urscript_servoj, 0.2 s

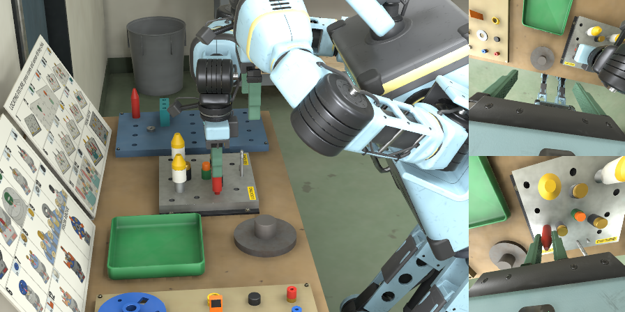R joints 123 8 -91 92 -83 90 -97, 458 31 68, 0 0 -100, 1 -100 0, 20. L joints 143 37 -78 105 -59 110 -104, 401 163 281, 0 0 -100, 0 -100 0, 110. Torso joints 416. Base. Camera 541 1476 855, -7 -88 -46, -100 9 0
servoj([2.1467, 0.1462, -1.5878, 1.5980, -1.4412, 1.5688, -1.6974]) # right
rq_move(209) # right
servoj([2.5026, 0.6545, -1.3592, 1.8411, -1.0342, 1.9248, -1.8123]) # left
rq_move(0) # left
set_torso([0.416])
set_base([0.000, 0.000, 0.0000])

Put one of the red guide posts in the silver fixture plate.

servoj([2.1384, 0.1467, -1.5924, 1.5986, -1.4473, 1.5625, -1.6984]) # right
rq_move(255) # right
set_base([0.000, 0.000, -0.0001])
